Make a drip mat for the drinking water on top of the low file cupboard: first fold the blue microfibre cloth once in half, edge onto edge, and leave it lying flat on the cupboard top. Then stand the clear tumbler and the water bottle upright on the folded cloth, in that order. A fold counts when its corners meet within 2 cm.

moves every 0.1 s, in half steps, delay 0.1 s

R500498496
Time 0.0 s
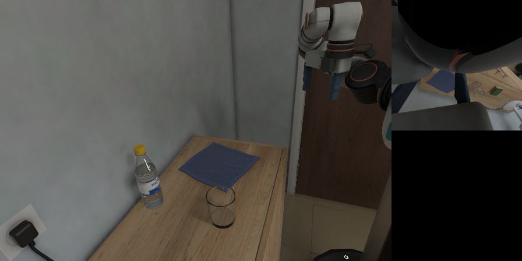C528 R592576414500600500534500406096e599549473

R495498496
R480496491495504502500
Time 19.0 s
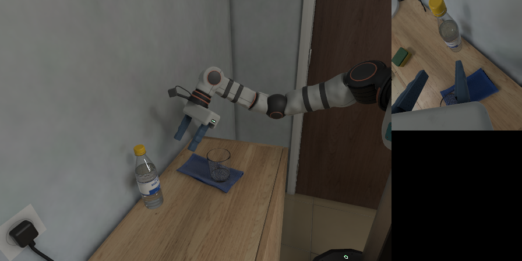C528 R472592408440571464447498585069e560588439

R425450463486520525500
R432454466487520523497
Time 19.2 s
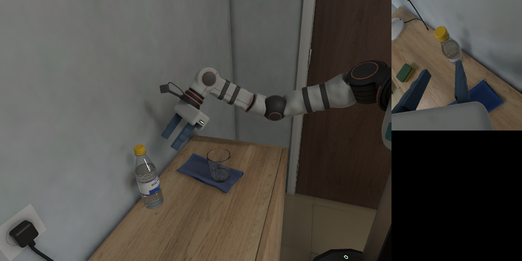C528 R460586403429562466456498590062e555585430

R448464474489516519500
R465474481493510515500
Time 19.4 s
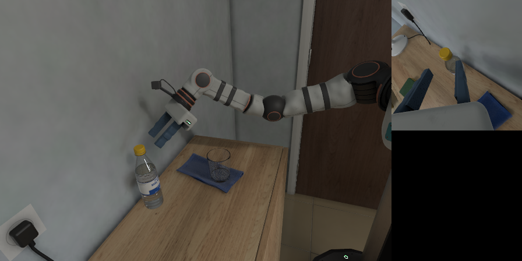C528 R453581399423555469462500593059e553583426

R483486490
R497496497498502504500
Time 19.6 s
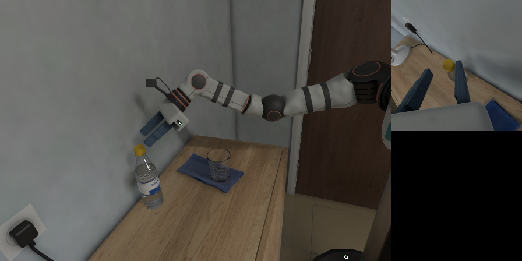C528 R450579398420551470465500594059e552581424

hold
hold
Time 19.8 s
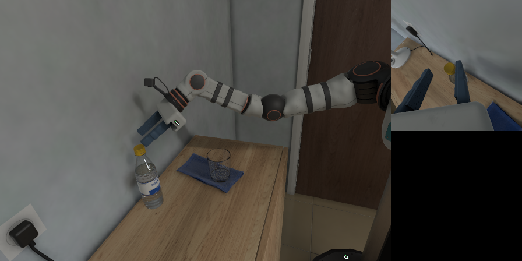C528 R449579398419551470466500594059e552582424

R493514497
R483530494
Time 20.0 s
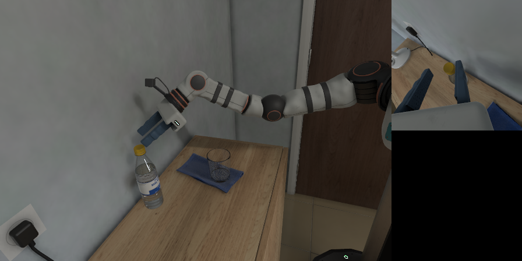C528 R449579398419550470466500594059e552582424

R482536487
R484536482502500501484
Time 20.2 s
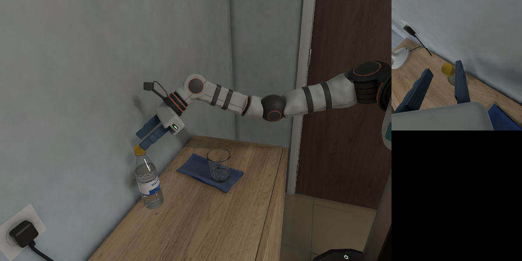C528 R447582397419550470466500594059e552582423

R490528480
R497518483499500502500
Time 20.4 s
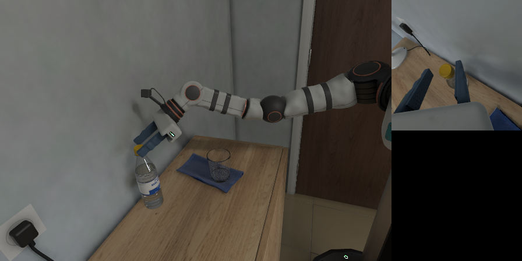C528 R445587395419551470466500594055e551582420

R501506489
hold
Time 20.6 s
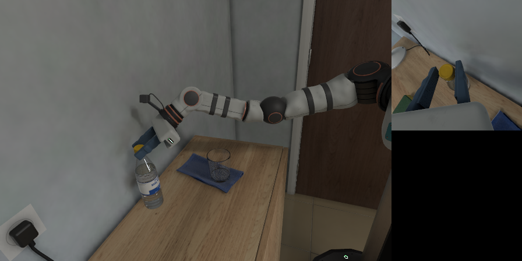C528 R444589394419550470466500594043e552582420

hold
R504498500500500500484
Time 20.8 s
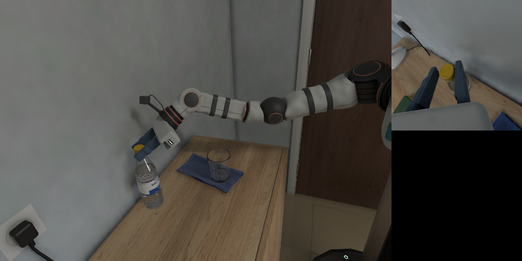C528 R444589393419550470466500594043e551582420

hold
hold
